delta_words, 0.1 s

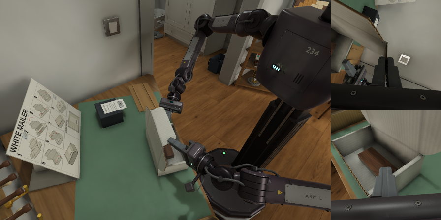R 43 670 587, -27 41 -87, -95 3 31, 0. L 58 544 391, -72 15 68, -29 -95 -9, 3. Base. Camera 1529, 4 70 71, 100 -6 0

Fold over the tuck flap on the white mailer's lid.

R right 1 down 7 away 2 tipaway 1 tipright 1 L down 8 near 1 tipnear 2 cw 3 tipleft 9 open 1
